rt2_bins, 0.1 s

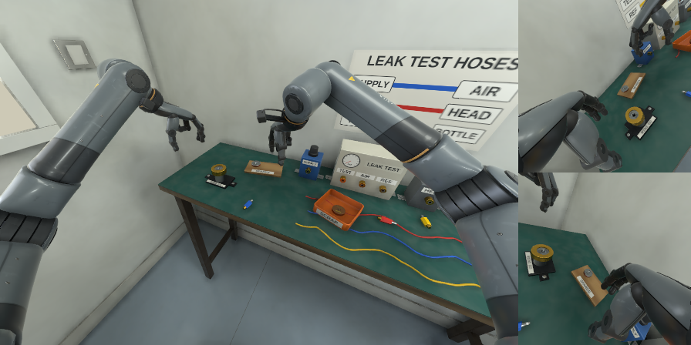R 614 -43 145, 0 1 -100, 99 17 0, 64, tips 17 6 124, 27 86 125, 6 87 125, -13 40 67. L 644 246 168, 1 -1 -100, -78 63 -1, 70, tips 17 -3 123, 28 -90 125, 6 -90 125, -13 -40 67. Base. Head 2 36. Camera 138 3 417, 81 2 -59, 3 -100 0

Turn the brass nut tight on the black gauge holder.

0 128 128 128 128 128 128 85 128 128 128 128 128 128 128 128 128 128 128 128 128 128 128 128 128 128 68 128 128 128 128 128 128 128 128 128 128 128 128 128 128 128 128 128
